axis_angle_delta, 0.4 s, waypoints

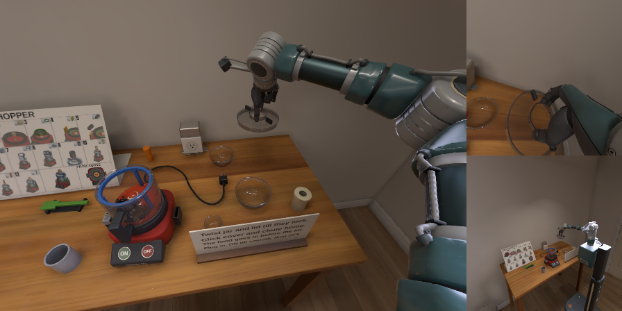R 670 -178 257, 1 0 -100, 94 -35 1, 54, tips 14 12 125, 24 80 126, 8 81 125, -10 43 56, -22 42 50. Base. Camera 137 -16 557, 74 -11 -67, -15 -99 0

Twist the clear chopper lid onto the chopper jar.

position: -6.5 11.8 1.7; rotation: 0.00 0.02 1.00 26.5; gripper: 3.9; thumb: 0.7 5.9 -2.5; index: -0.4 -3.3 -0.9; middle: -0.2 -3.1 -1.0; ring: 0.0 0.0 0.0; little: 0.0 0.0 0.0
base: 0.0 0.0 0.0
